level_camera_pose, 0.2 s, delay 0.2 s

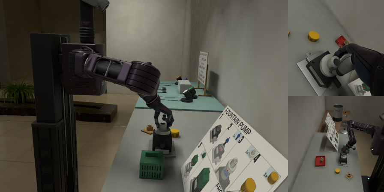R 95 357 966, 0 100 0, 97 0 26, 29, tips 12 18 105, 20 60 105, 6 60 105, -8 36 47, -18 35 43. Base. Camera 473, 1 23 97, 100 -3 0
R524589491500600500597500526029t500500500i500500500m500500500r500500500l500500500 B500500500

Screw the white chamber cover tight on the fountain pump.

R524589492500600501589500455014t506521495i498489497m499490497
